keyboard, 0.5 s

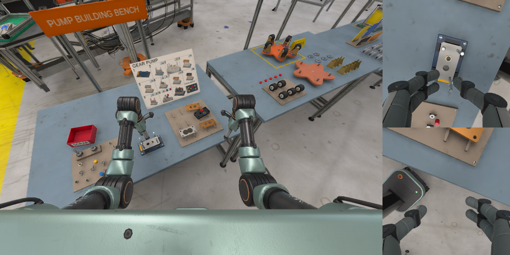R 209 655 397, 0 100 0, 63 0 78, 63, tips 0 -40 145, 12 39 147, -12 40 146. L -249 659 390, -1 100 0, 61 1 -79, 21, tips 0 20 145, 12 -19 147, -12 -19 146. Base. Head 0 56. Camera 777, 0 83 55, 100 0 0

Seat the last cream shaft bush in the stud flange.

L> a117 f17 s41 i1 e22 j1
